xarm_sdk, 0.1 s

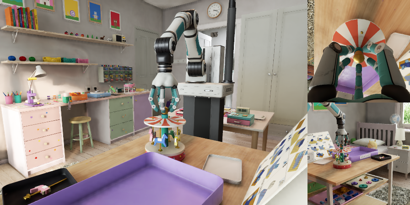R 641 121 211, 0 0 -100, 54 84 0, 46, tips 0 -31 147, 30 -10 147, 18 25 146, -18 25 146, -30 -10 147. Base. Camera 1311 545 362, -80 -58 -16, -58 81 -1
arm.set_servo_cartesian([641.2, 121.3, 210.8, 179.9, 0.0, 147.6])
arm.set_gripper_position(247)
arm.move_thumb(0.0, -30.9, 146.7)
arm.move_index(29.9, -9.9, 147.0)
arm.move_middle(18.1, 25.2, 146.5)
arm.move_ring(-18.0, 25.1, 146.5)
arm.move_little(-29.9, -9.9, 146.8)
base.move(0.0, 0.0, 0.0)

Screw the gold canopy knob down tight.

arm.set_servo_cartesian([641.1, 121.3, 211.4, 180.0, 0.0, 173.5])
arm.set_gripper_position(248)
arm.move_thumb(0.0, -31.6, 147.0)
arm.move_index(29.7, -9.9, 147.0)
arm.move_middle(18.8, 25.4, 146.5)
arm.move_ring(-18.5, 25.2, 146.5)
arm.move_little(-30.4, -9.9, 146.7)
